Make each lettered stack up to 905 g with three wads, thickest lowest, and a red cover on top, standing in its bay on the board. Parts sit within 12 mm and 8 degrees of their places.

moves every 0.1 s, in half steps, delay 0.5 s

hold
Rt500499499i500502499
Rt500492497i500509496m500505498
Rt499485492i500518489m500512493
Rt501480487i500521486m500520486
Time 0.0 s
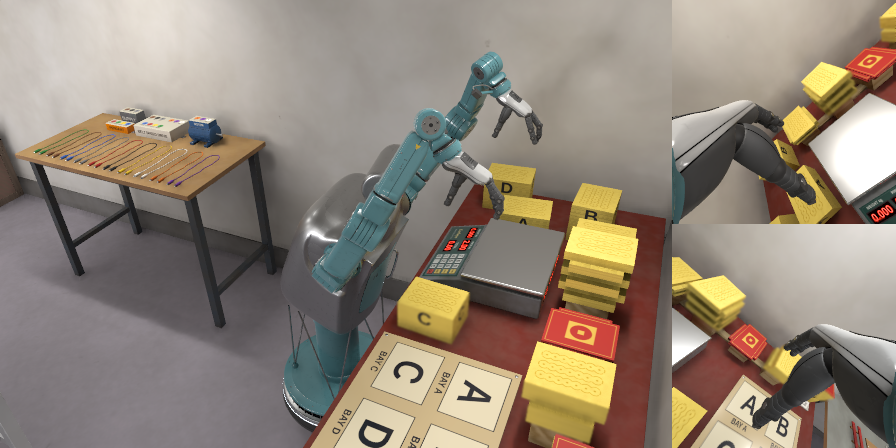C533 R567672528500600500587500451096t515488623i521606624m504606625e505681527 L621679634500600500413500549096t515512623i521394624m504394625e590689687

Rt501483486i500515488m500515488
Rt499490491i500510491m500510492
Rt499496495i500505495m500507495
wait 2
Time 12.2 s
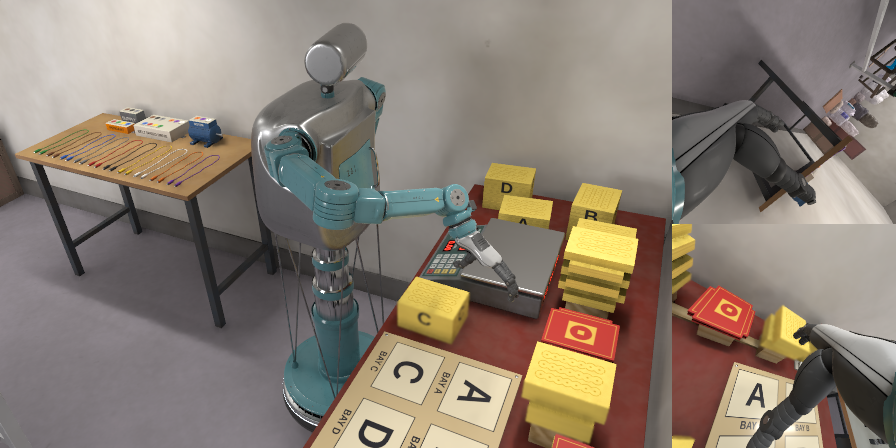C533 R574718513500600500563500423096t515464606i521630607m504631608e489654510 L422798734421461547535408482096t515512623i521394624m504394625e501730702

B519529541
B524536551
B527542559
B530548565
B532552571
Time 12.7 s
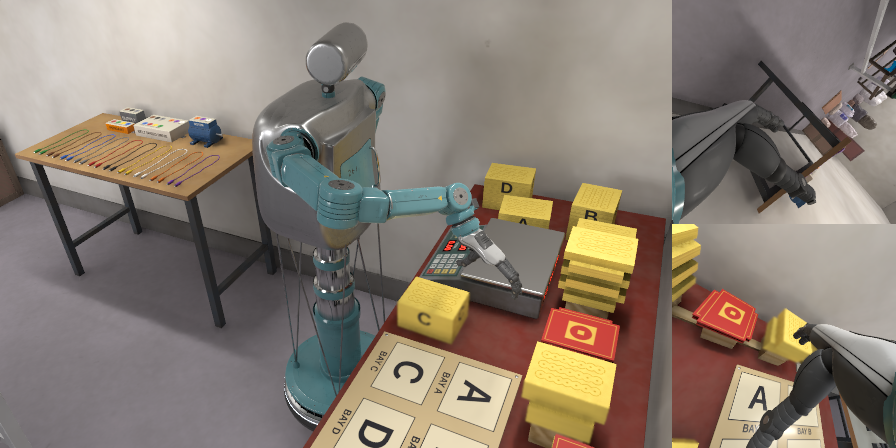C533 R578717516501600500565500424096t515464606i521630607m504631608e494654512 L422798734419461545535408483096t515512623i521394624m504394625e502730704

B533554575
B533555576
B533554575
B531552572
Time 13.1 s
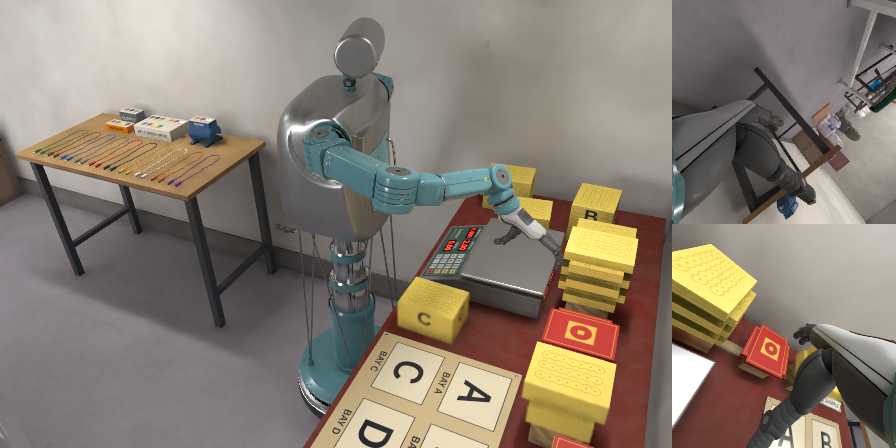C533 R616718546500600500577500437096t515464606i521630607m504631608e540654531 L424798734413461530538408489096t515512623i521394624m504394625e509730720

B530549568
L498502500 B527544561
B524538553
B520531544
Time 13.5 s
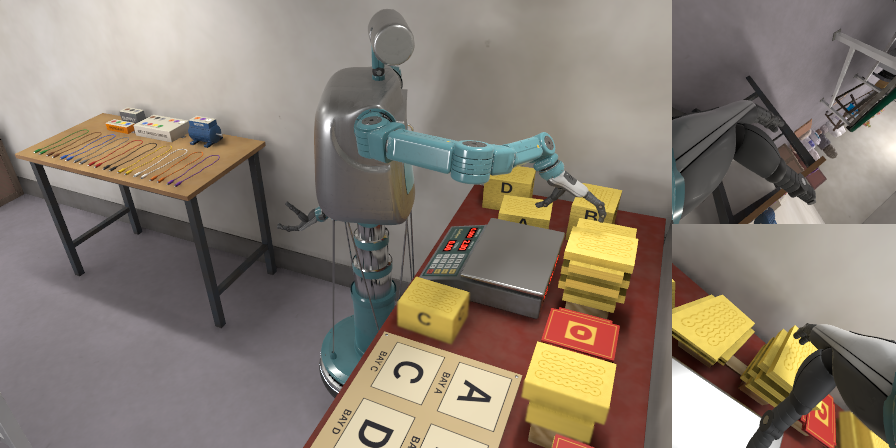C533 R653718589500600500589500453096t515464606i521630607m504631608e575654554 L427798734409461512539408497096t515512623i521394624m504394625e512730736

B515523533
B510515522
B505506510
hold
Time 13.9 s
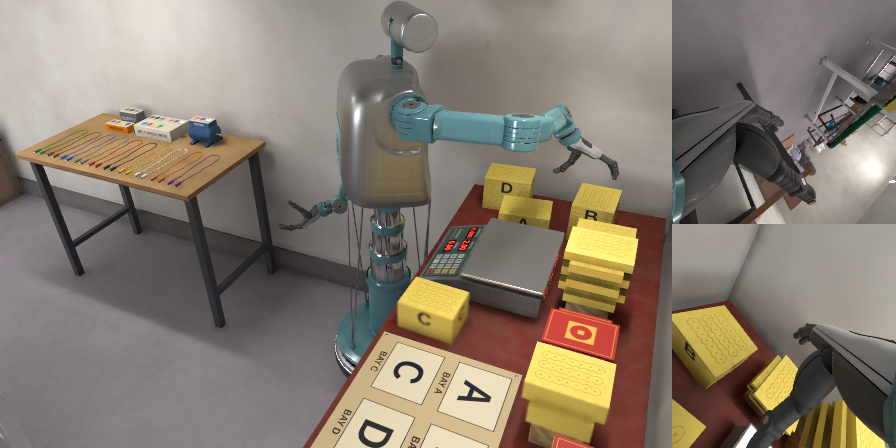C533 R683718646500600500597500475096t515464606i521630607m504631608e618654598 L430798736408461491539408506096t515512623i521394624m504394625e511730757

hold
hold
hold
hold
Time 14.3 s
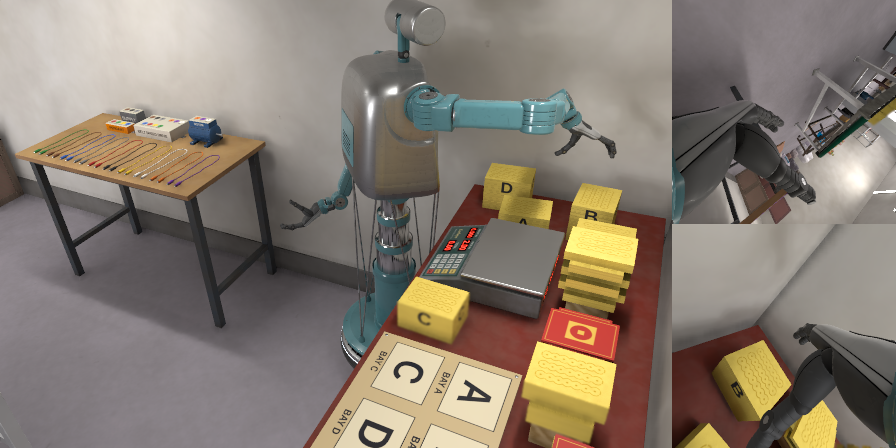C533 R690717671500600499599500484096t515464606i521630607m504631608e628654612 L430798736410461483538408510096t515512623i521394624m504394625e510730764

hold
R509520493500508500500
R522542487500516500500
R533560481500524500500
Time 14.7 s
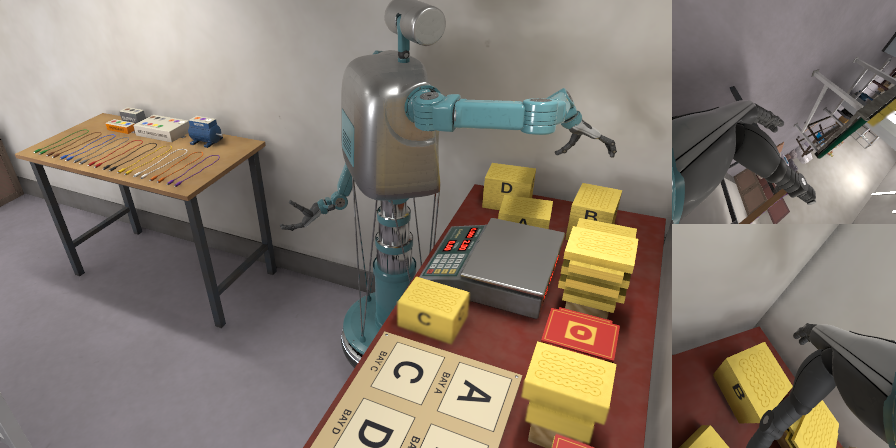C533 R690717669500600500599500484096t515464606i521630607m504631608e628654612 L430798736410461483538408510096t515512623i521394624m504394625e510730763

R538568476500528500500
R540574475500530500500
R539574477501530498500e512540546
R533570481499524497500
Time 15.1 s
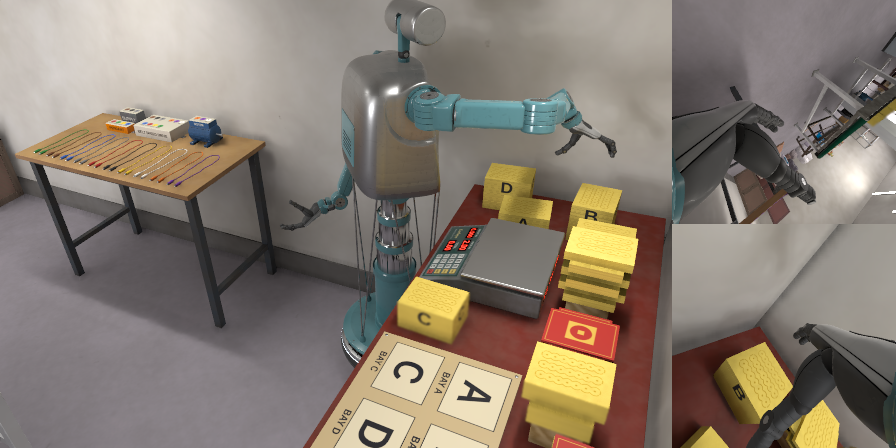C533 R691720669500600500598500480096t515464606i521630607m504631608e629657613 L430798736410461483538408510096t515512623i521394624m504394625e510730763

R526562484498520499500
R517554490500514500500
R509546495
R503536497499502497500
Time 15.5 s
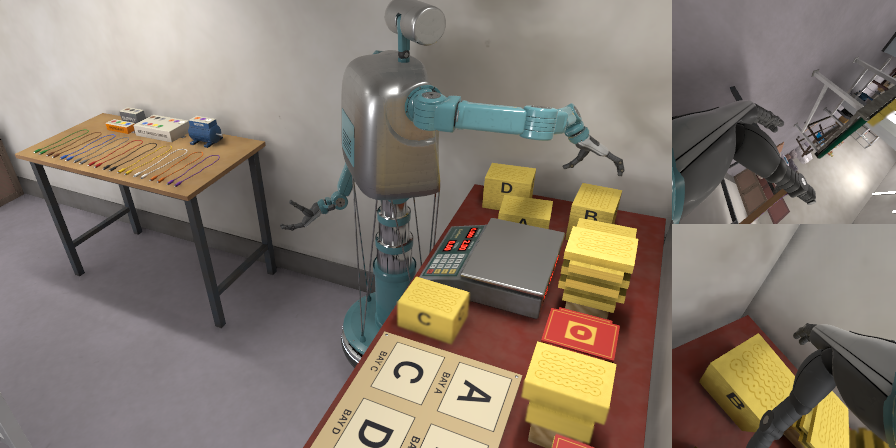C533 R700735664500600500592500460096t515464606i521630607m504631608e631666622 L430798736410461483538408510096t515512623i521394624m504394625e511730764

R503526499
R501514498500502500500
hold
R500500500
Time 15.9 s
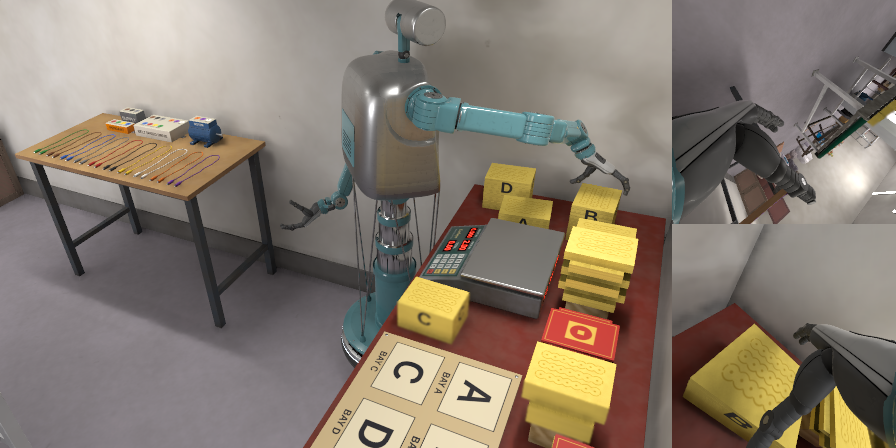C533 R705748661500600500586500449096t515464606i521630607m504631608e632673629 L430798736410461483538408510096t515512623i521394624m504394625e511730764

hold
hold
Re495512496
Re490528492
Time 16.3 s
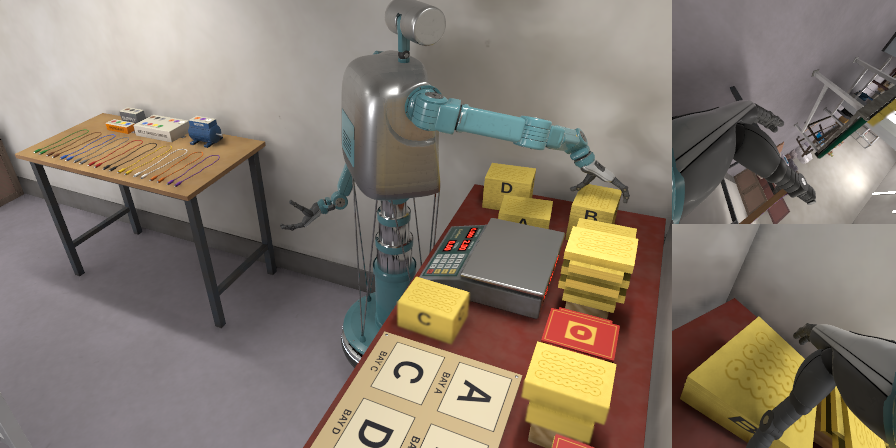C533 R705752661500600500585499448096t515464606i521630607m504631608e632675630 L430798736410461483538408510096t515512623i521394624m504394625e511730764

R500500500e488536493
Re487538495
Re486538497
Re485540500
Re483540504
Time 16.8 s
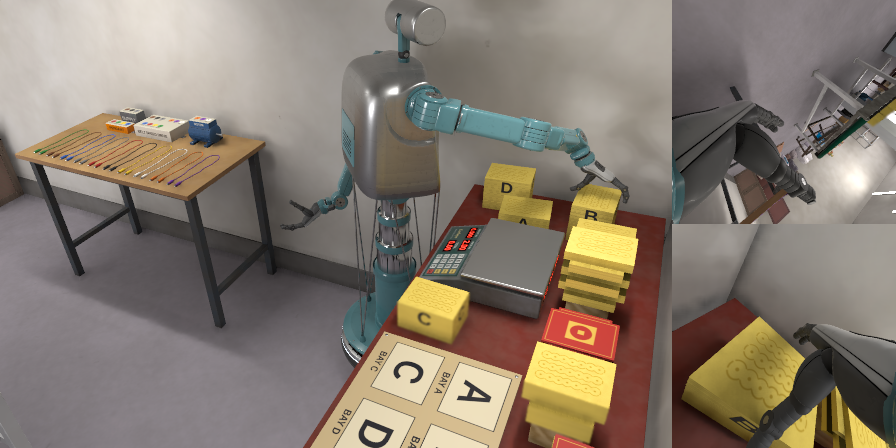C533 R705752661500600500585500448096t515464606i521630607m504631608e631678630 L430798736410461483538408510096t515512623i521394624m504394625e511730764

Re483538506
Re484536509
Re482536512
Re481536514
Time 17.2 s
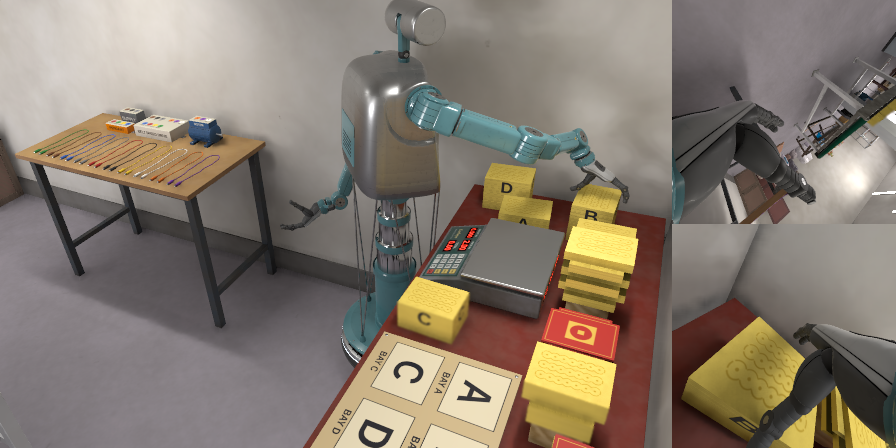C533 R705752661500600500585500448096t515464606i521630607m504631608e628686629 L430798736410461483538408510096t515512623i521394624m504394625e511730764

R500500500e482534519
Re481532520
Re481532525
Re482530529
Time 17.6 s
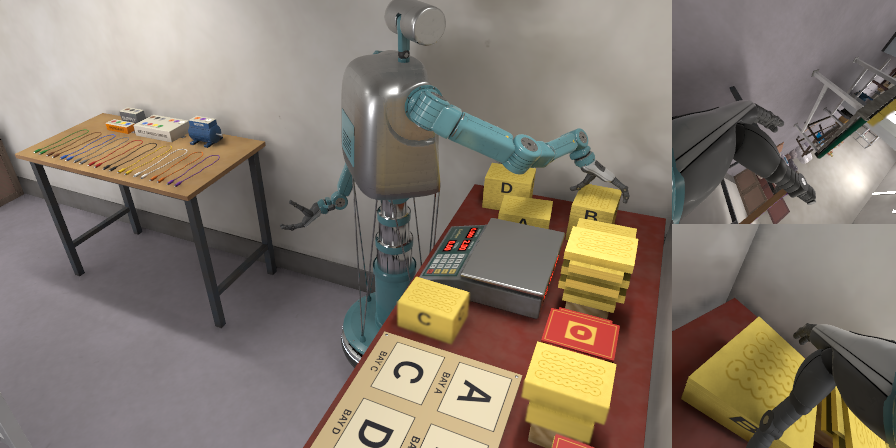C533 R705752661500600500585500448096t515464606i521630607m504631608e625692630 L430798736410461483538408510096t515512623i521394624m504394625e510730764

Re484522524
hold
hold
hold
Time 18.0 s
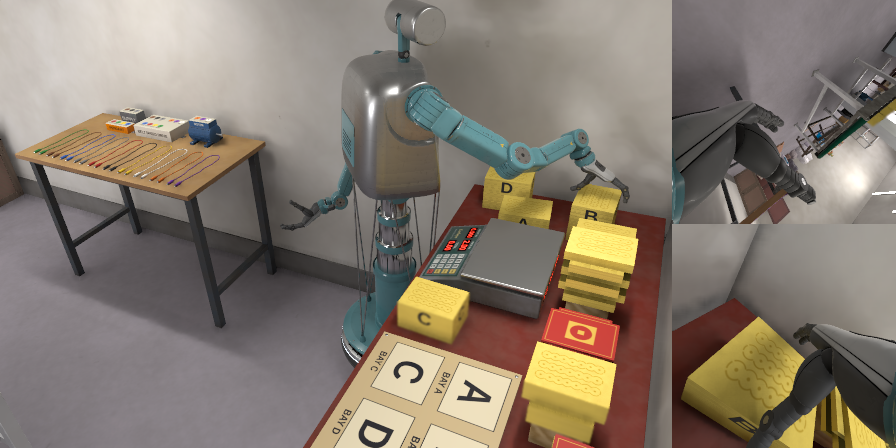C533 R705752661500600500585500448096t515464606i521630607m504631608e621701636 L430798736410461483538408510096t515512623i521394624m504394625e511730764

R499510502t500503504i500495504m500495504
R497518503t500509508i500490508m500490508
R493516506t500512509i500488510m500487510
R493510506t500511507i500488509m500487509
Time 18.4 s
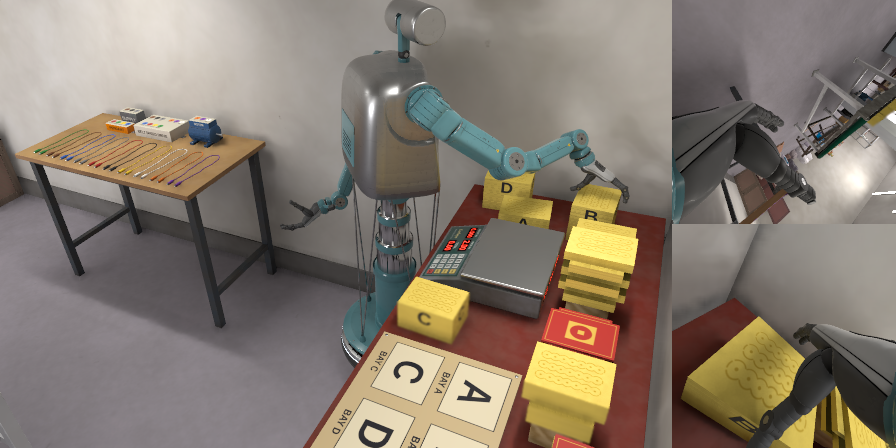C533 R705752661500600500585500448096t515464606i521630607m504631608e619704639 L430798736410461483538408510096t515512623i521394624m504394625e511730764

Rt501506504m500488508
R497506503500500500500t501504502i500493502m500497499
Rt501510504i500487504m500494499
Rt501520508i499482506m500492500
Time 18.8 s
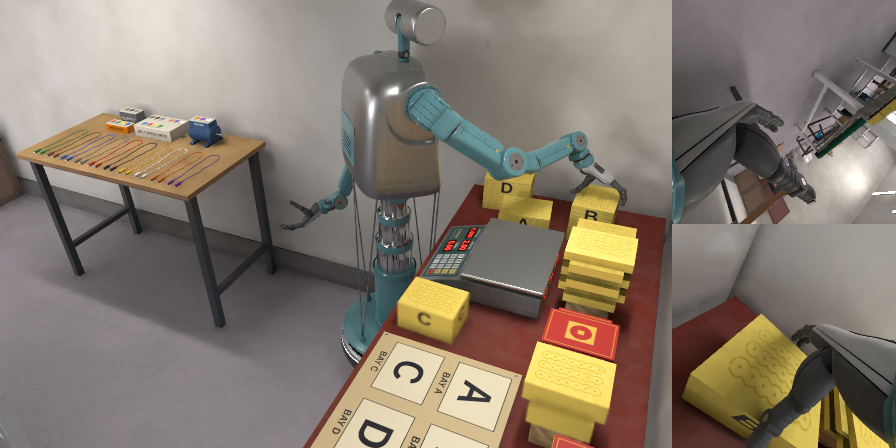C533 R705755661500600500585500448096t515469612i521624612m504624614e619705639 L430798736410461483538408510096t515512623i521394624m504394625e511730764

Rt500519508
Rt500522508i500479508m500488504
Rt500522508
hold
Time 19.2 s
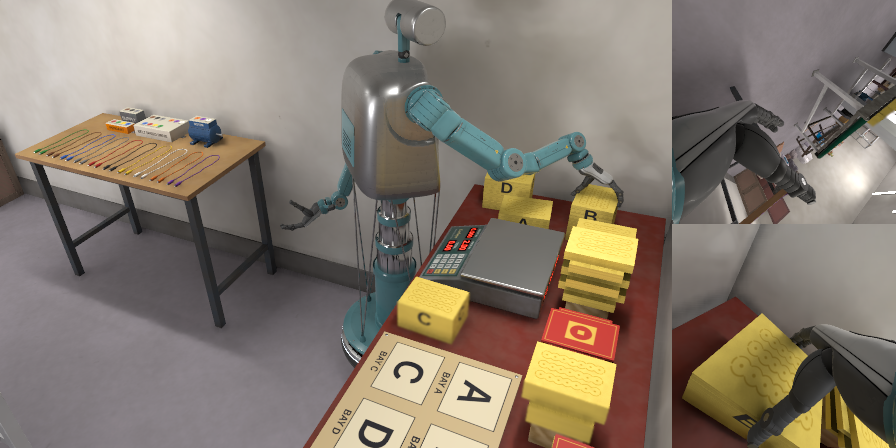C533 R704755662501600499585498448096t516474615i521619616m504619617e618705639 L430798736410461483538408510096t515512623i521394624m504394625e511730764

Ri500481507
hold
E498500
E483498
E455496
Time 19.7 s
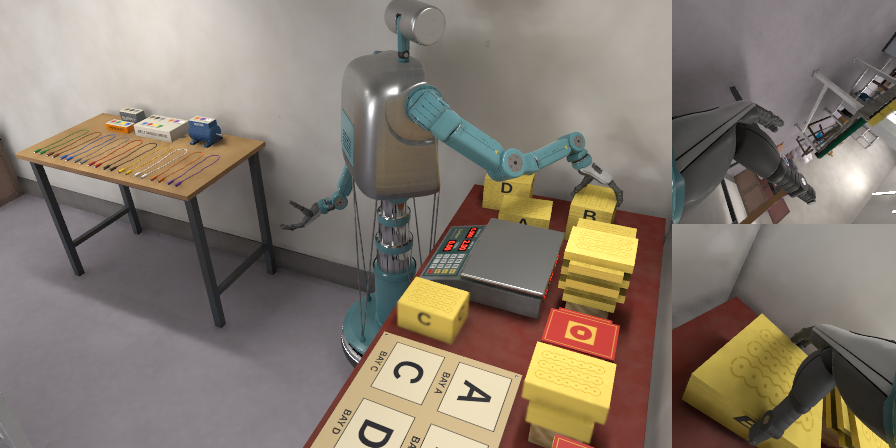C533 R704755662502600499585498448096t515475616i521618617m504617618e618705639 L430798736410461483538408510096t515512623i521394624m504394625e511730764

E422493
E392490
E372488
E366487
E375488
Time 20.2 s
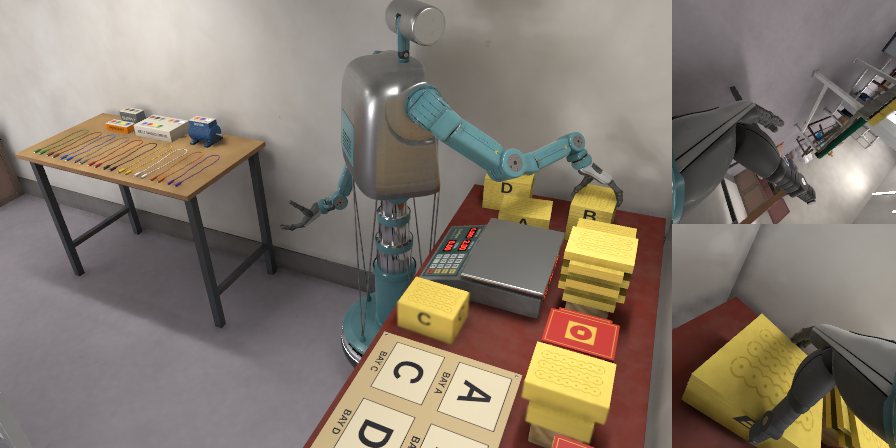C533 R704755662502600499585498448096t515475616i521618617m504617618e618706639 L430798736410461483538408510096t515512623i521394624m504394625e511730764

E398490
E432493
hold
hold
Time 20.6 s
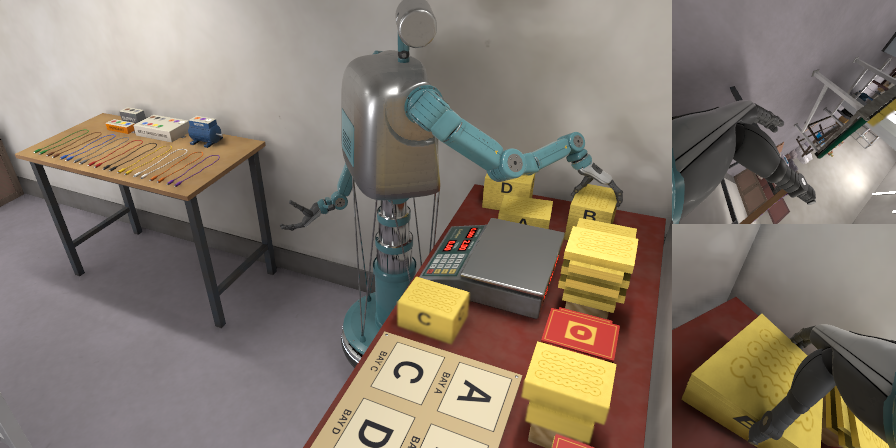C533 R704755662502600499585498448096t515475616i521618617m504617618e618706639 L430798736410461483538408510096t515512623i521394624m504394625e511730764

hold
hold
hold
hold
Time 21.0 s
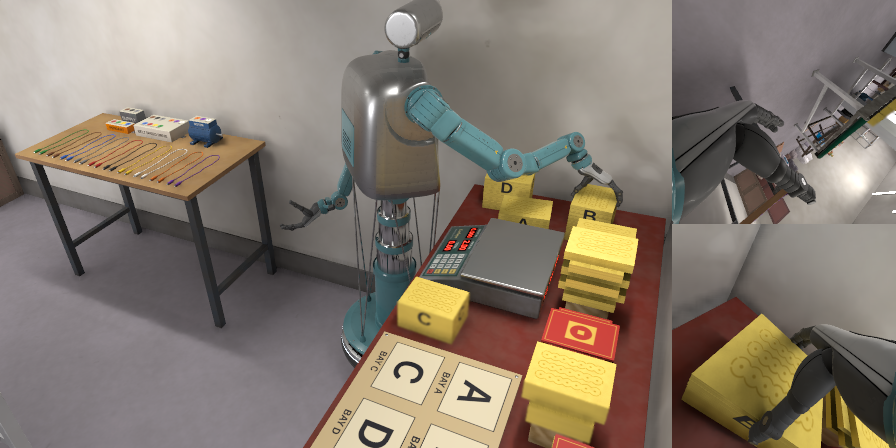C533 R704755662502600499585498448096t515475616i521618617m504617618e618706639 L430798736410461483538408510096t515512623i521394624m504394625e511730764

R497504502500498500500
R485496510493498490500
R470488520487500480500
R460486523484500475500
R462486522484500475500
R476476515489500483500
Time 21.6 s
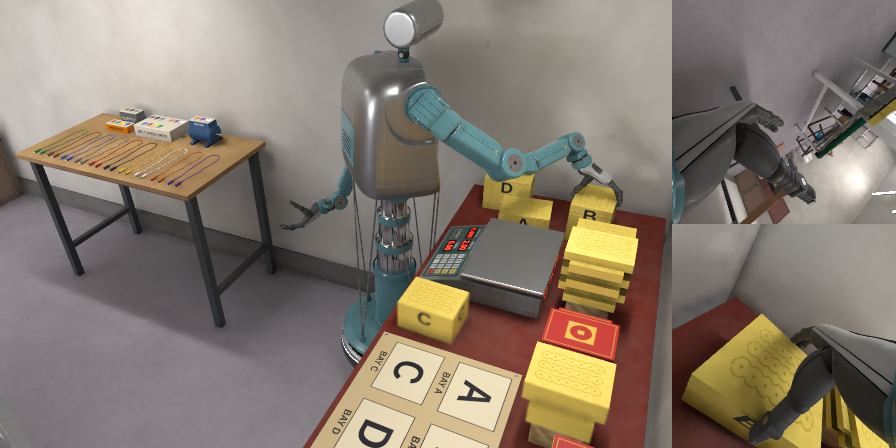C533 R704755662502600499585498448096t515475616i521618617m504617618e618706639 L430798736410461483538408510096t515512623i521394624m504394625e511730764

R492462505
R500436493499498498500
R499414487500496500500
R495400477500494500500
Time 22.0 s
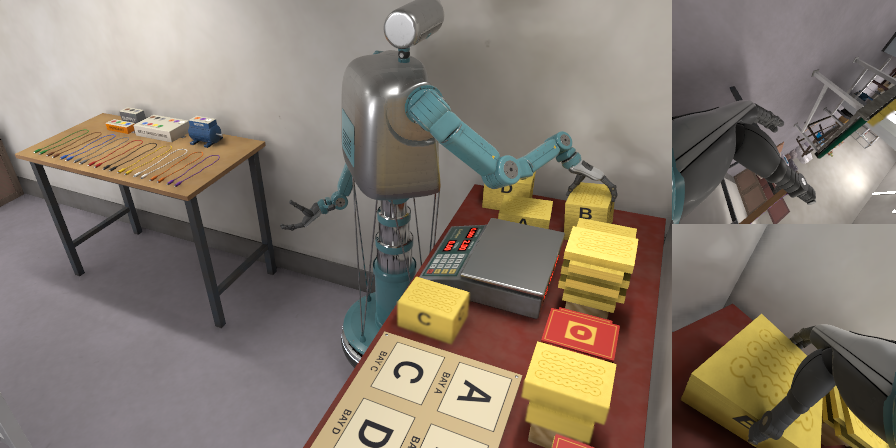C533 R699753664514599492584484449096t515476616i521618617m504617619e613711636 L430798736410461483538408510096t515512623i521394624m504394625e511730764

R494394468499492498500e516474459
R494394461499492498500e517470456
R493396459500490500500e516468459
R493400457500488500500e513468458
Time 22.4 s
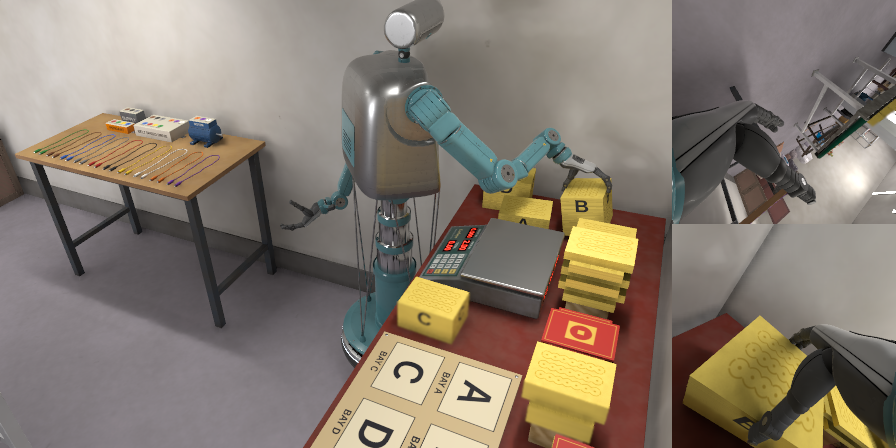C533 R697743665522597487583475451096t515475616i522617617m504616619e612712633 L430798736410461483538408510096t515512623i521394624m504394625e511730764

R491404449498488501500e510466453
R490410437499486498500t499522508m501491502e504468443
R488418427499482498500e494468435
R488424422500482500500e487468432
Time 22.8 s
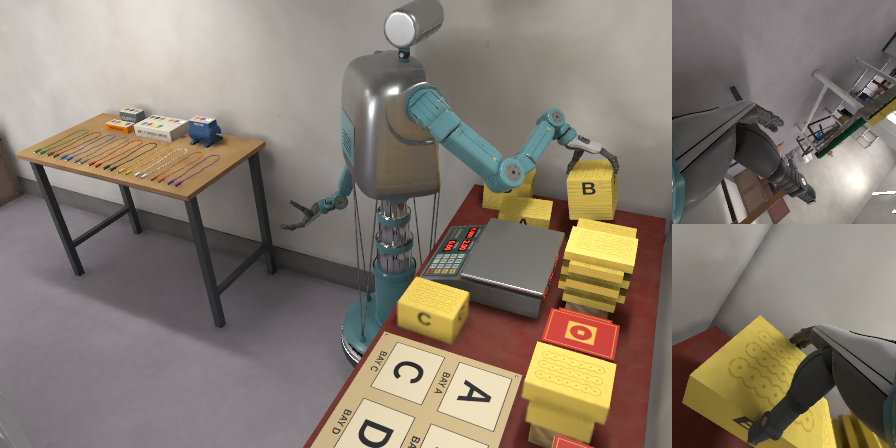C533 R696725659523597488585475455096t515475616i522617617m504616619e614708627 L430798736410461483538408510096t515512623i521394624m504394625e510730764

R485426422500482500500e485466433
R487432428499482498500
R489438435499484498500
R490448444500486500500
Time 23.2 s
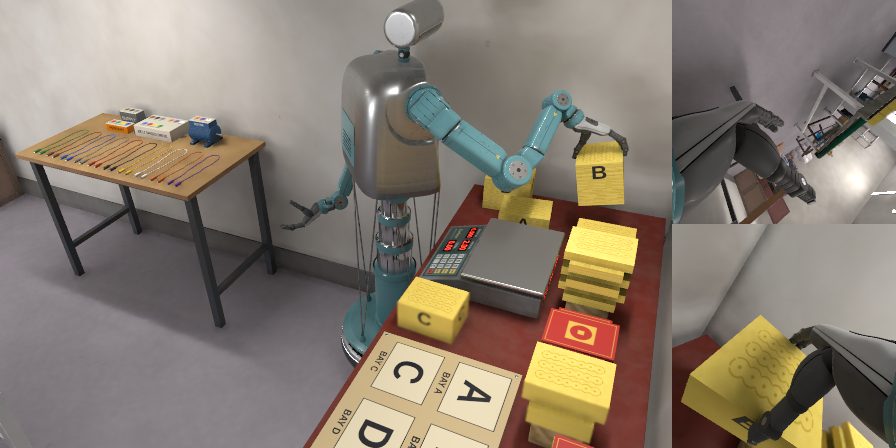C533 R694703646524597491590475465096t515475616i522617617m504616619e615699613 L430798736410461483538408510096t515512623i521394624m504394625e510730763

R492458455500490500500t501524508m500491502
R495474474499494498500
R497488492
hold
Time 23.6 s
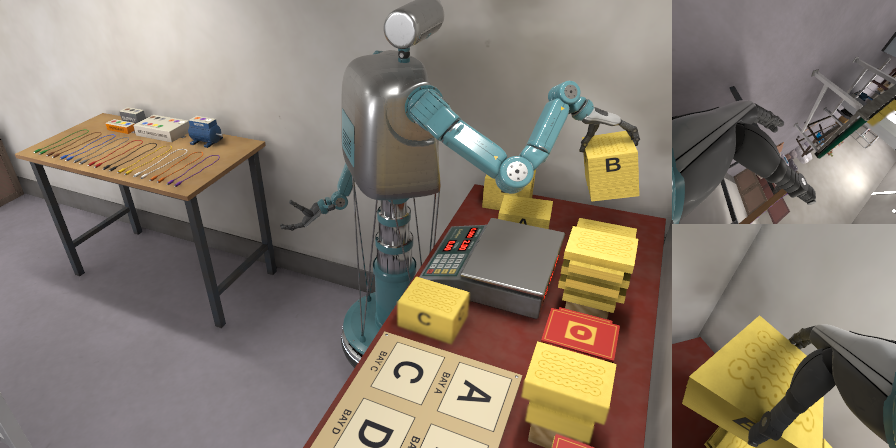C533 R691689630525597494594474478096t514474616i522616618m505616619e612693600 L430798736410461483538408510096t515512623i521394624m504394625e511730764

hold
B498497496
B492489483
B485479467
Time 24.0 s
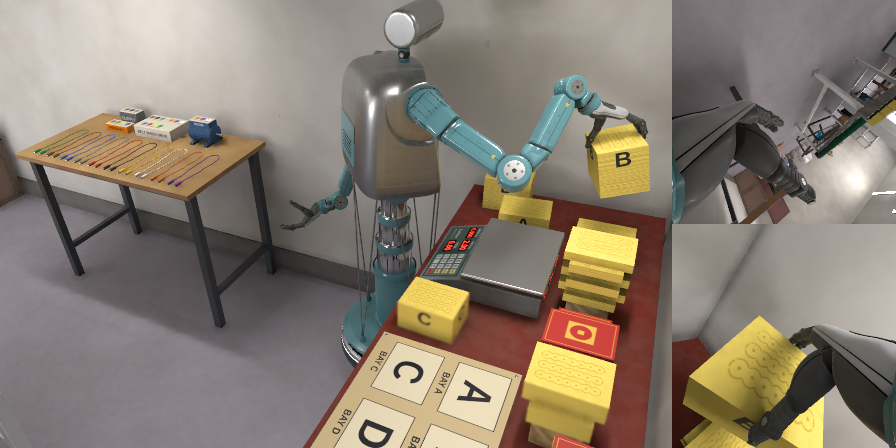C533 R690682623525597496595474484096t515475616i522617618m505616619e611690596 L430798736410461483538408510096t515512623i521394624m504394625e511730764

B478470452
B472463441
B470460435
B470461436
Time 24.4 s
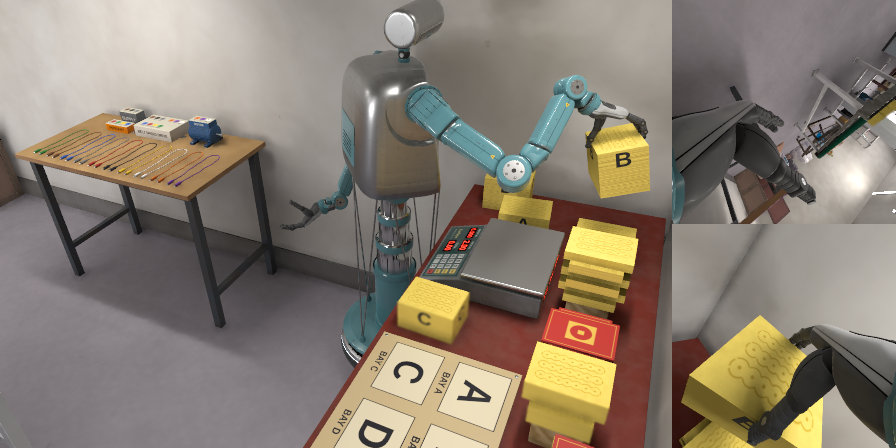C533 R689682621525597495595474483096t515475616i522617618m505616619e607690592 L431798736410461484538408509096t515512623i521394624m504394625e511730762

B473465443
B478471454
B486480468
B494491485
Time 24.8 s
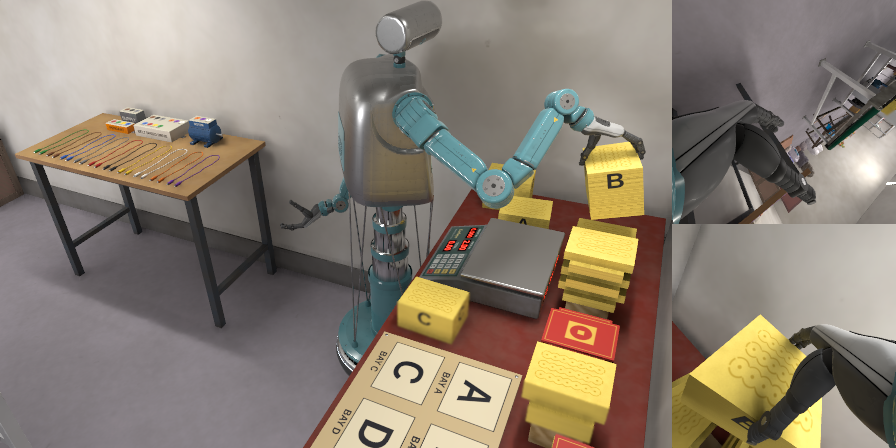C533 R671682588525597492592474471096t516475616i522617618m505616619e589690572 L430798736408461495539408504096t515512623i521394624m504394625e513730753

B499494490
B499485480
B497471463
B494459448
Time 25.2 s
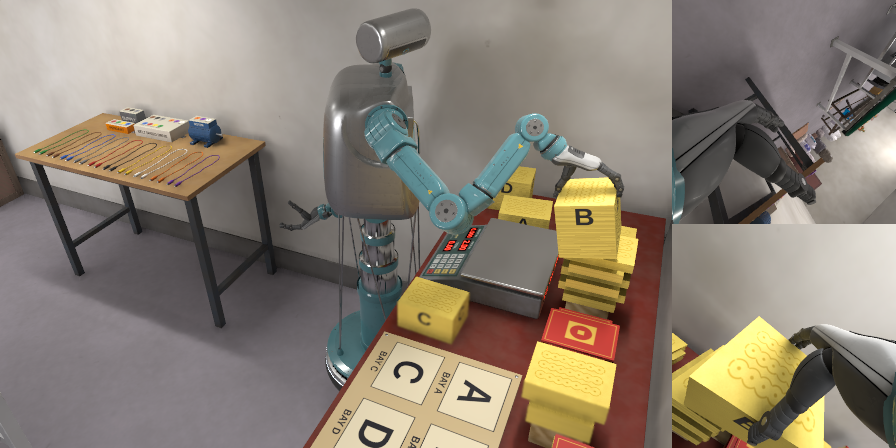C533 R640682548523597488586474455096t515475616i522616618m504616619e557690547 L429798736409461511539408497096t515512623i521394624m504394625e514730738

B493452438
B492449434
B493451437
B494457444
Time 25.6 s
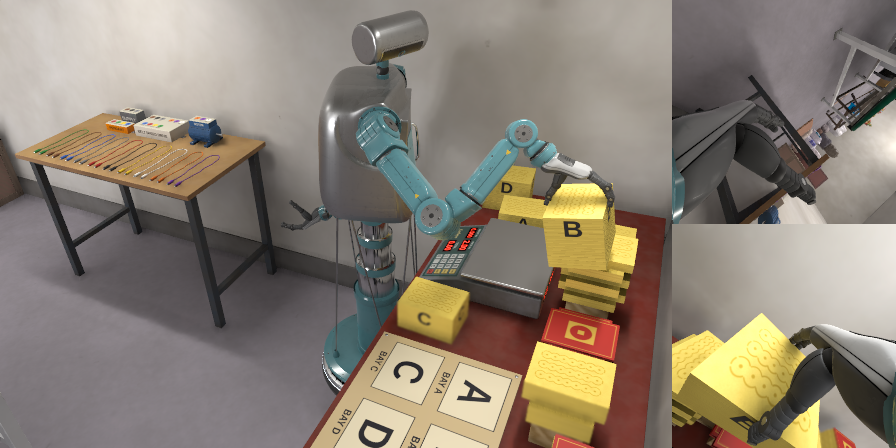C533 R630682535522597486583474450096t516475616i522617618m505616620e543690536 L432799737410461518539408495096t515512623i521394624m504394625e517730730

B495466456
B497478471
hold
hold
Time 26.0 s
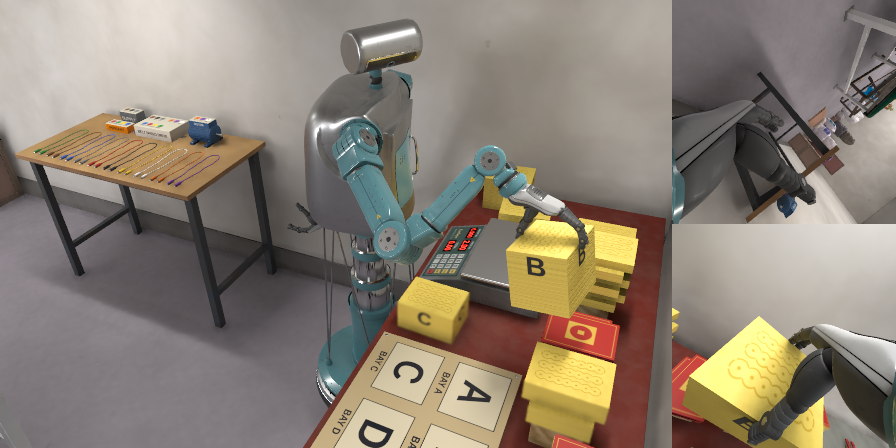C533 R596682494519597483571474435096t515475616i522616618m505616619e511690512 L440798730415461534537408487096t515512623i521394624m504394625e523730708

hold
hold
hold
hold
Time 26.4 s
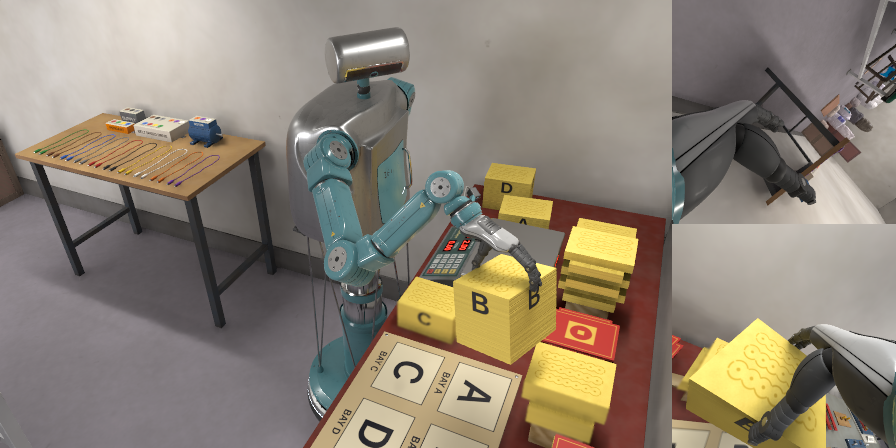C533 R572682473517597481563474427096t515475616i522616618m504617619e494690504 L443798726419461544535408483096t515512623i521394624m504394625e524730697

hold
hold
hold
hold
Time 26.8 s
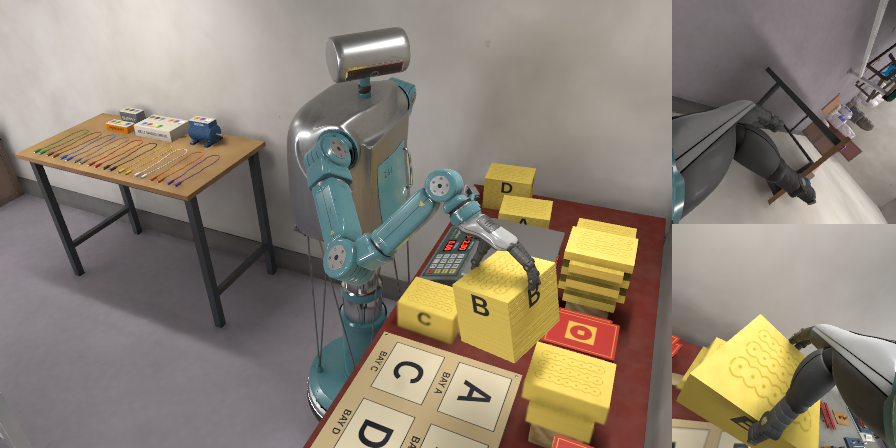C533 R573682475517597481564474427096t515475616i522616618m505616619e494690504 L444798726419461544535408483096t515512623i521394624m504394625e524730697

R478512489500496500500
R457530476500490500500
R436546465500484500500
R422554461498482499500
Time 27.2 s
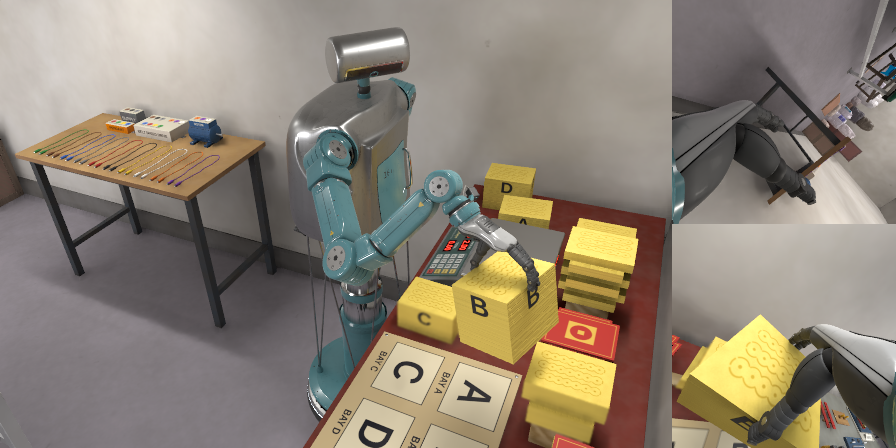C533 R572682474517597481563474427096t515475616i522616618m505616619e494690504 L444798726419461544535408483096t515512623i521394624m504394625e524730697

R419560459498482499500t500524508i498483506
R422562462500482500500
R430570463500484500500
R439580462498486499500
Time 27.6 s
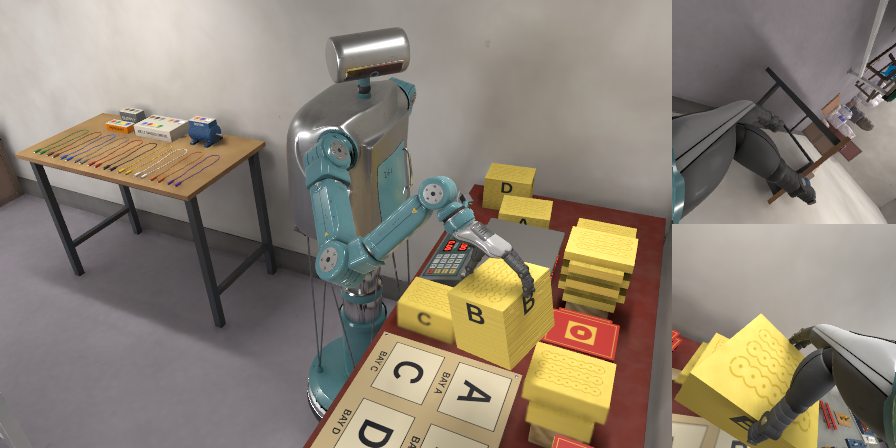C533 R568686472517597481566475429096t516475616i522616618m505616619e488691504 L444798726419461544535408483096t515512623i521394624m504394625e524730697

R450588461498488499500
R458590461500490500500e483534532
R465592459500490500500
R470592457500490500500
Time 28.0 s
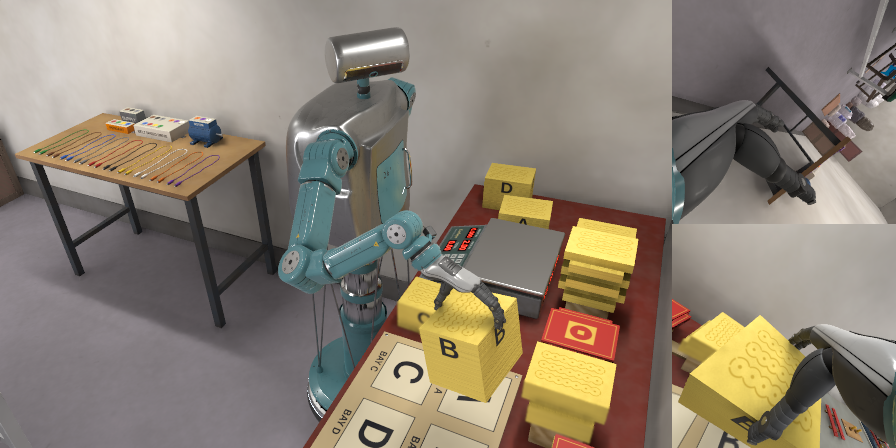C533 R552699463520597484575474439096t515475616i521617618m504617619e466696508 L444798726419461544535408483096t515512623i521394624m504394625e524730697

R477588459498490499500
R484580465498492499500
R490568478497494501500
R495556488
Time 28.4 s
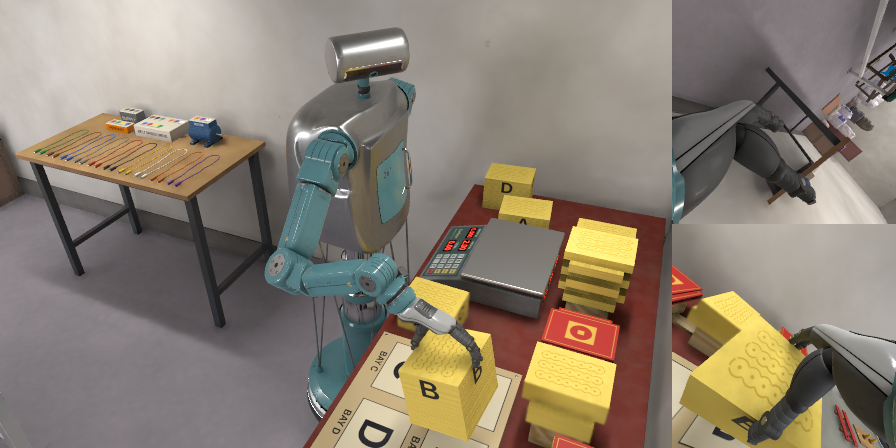C533 R541718455522597486581474447096t515475616i521617618m504617619e458703516 L444798726419461544535408483096t515512623i521394624m504394625e524730697

R497542495500498500500
R501528496502500501500
R518518491507500511500
R533510483512500523500
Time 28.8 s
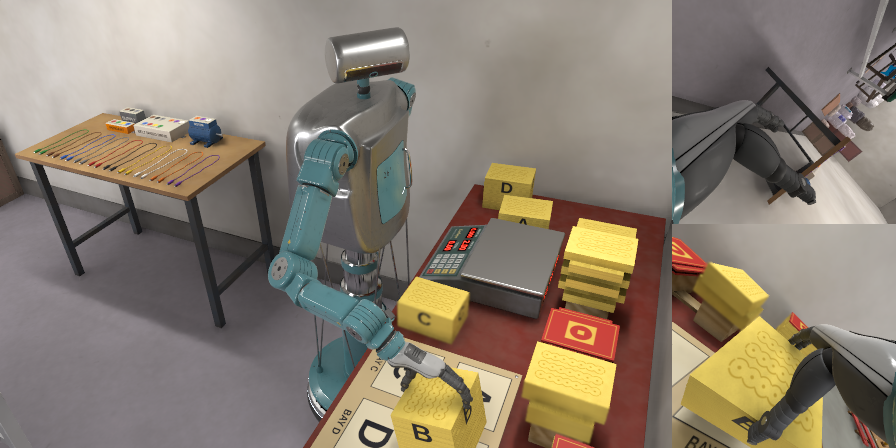C533 R535740445523597488584474453096t515475616i521617618m504617619e461707518 L444798726419461544535408483096t515512623i521394624m504394625e524730697

R538510481514500530500
R533510481512500527500t500525508i499483505
R520504490507500517500
R508500496
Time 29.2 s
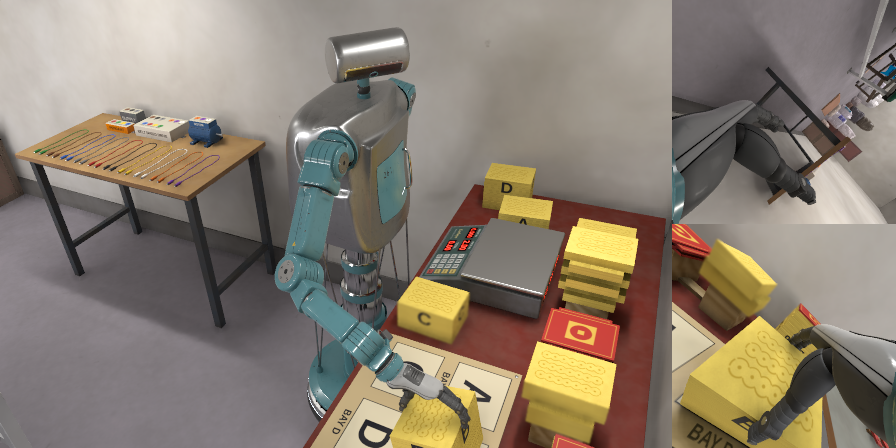C533 R535749444522597489585475454096t515475616i521617618m504617619e466708517 L444798726419461544535408483096t515512623i521394624m504394625e524730697

hold
hold
R501498498
hold
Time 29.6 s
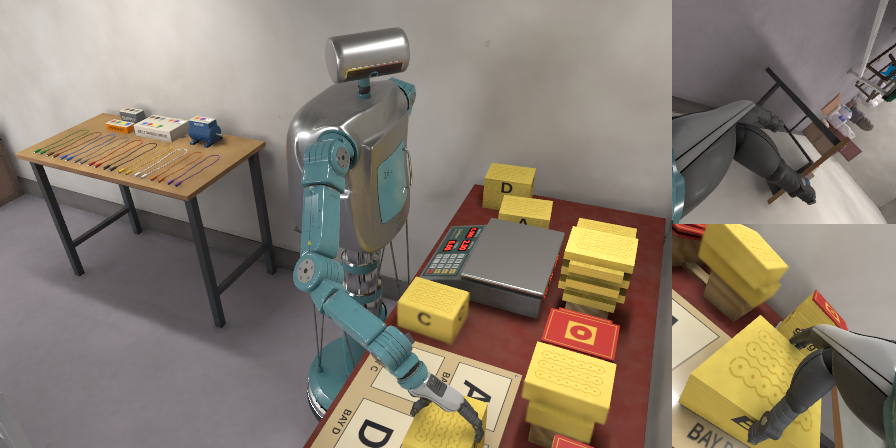C533 R541752440504600498588495453096t515475616i521617618m504617619e478702510 L444798726419461544535408483096t515512623i521394624m504394625e524730697

hold
hold
R500498500t498525508i500483506
hold
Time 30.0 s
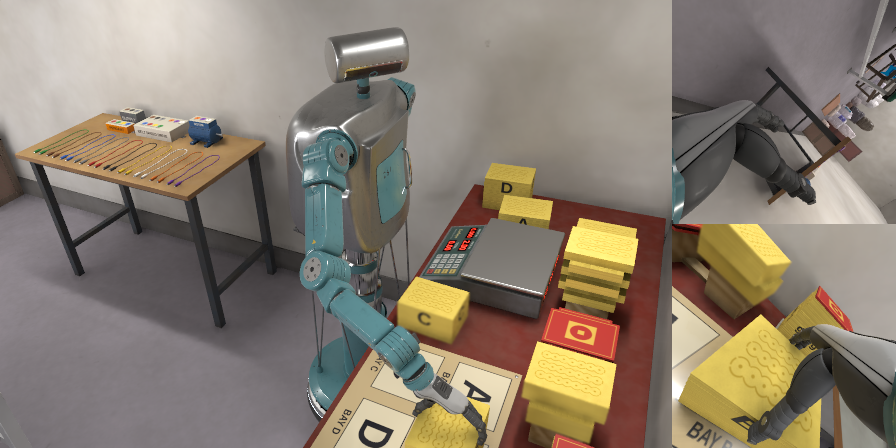C533 R542752440502600499588498453096t515475616i521617617m504617619e480701509 L444798726419461544535408483096t515512623i521394624m504394625e524730697

hold
hold
Rt501524508i499484506
R502500501t499511504i499492503m500495501
R503502503t501500500i500500499m499500500
